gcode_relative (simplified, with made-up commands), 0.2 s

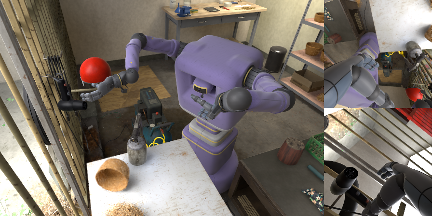R 772 -240 372, 56 -82 -12, 82 57 0, 83, tips 17 -11 104, 26 92 106, 7 92 106. L 574 217 427, -3 -98 -17, 44 -17 88, 83, tips 17 11 104, 26 -91 107, 7 -91 107. Camera 1132 566 923, -56 -54 -62, -70 72 0

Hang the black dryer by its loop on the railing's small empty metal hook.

T1 G91 G1 X-1.3 Y3.1 Z0.2
T2 G91 G1 X0.0 Y0.1 Z0.0
